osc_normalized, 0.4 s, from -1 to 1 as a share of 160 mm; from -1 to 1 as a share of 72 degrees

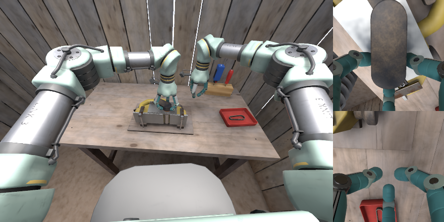R 608 -195 158, -4 2 -100, 82 -58 -4, 20, tips 0 -18 147, 15 9 147, -15 9 147. L 524 -28 151, -1 1 -100, 99 -16 -2, 43, tips 0 30 145, 26 -14 145, -25 -14 145. Base. Head -3 46. Camera 108 -5 547, 69 -3 -72, -5 -100 0

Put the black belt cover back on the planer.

[0.000, 0.000, 0.000, 0.000, 0.000, 0.000, 0.72, 0.000, 0.000, 0.000, 0.000, 0.000, 0.000, 0.000, 0.000, 0.000, 0.003, 0.000, -0.021, 0.000, 0.000, 0.000, 0.61, 0.000, 0.000, 0.000, 0.000, 0.000, 0.000, 0.000, 0.000, 0.000, 0.000, 0.000, 0.000, 0.000, 0.000]
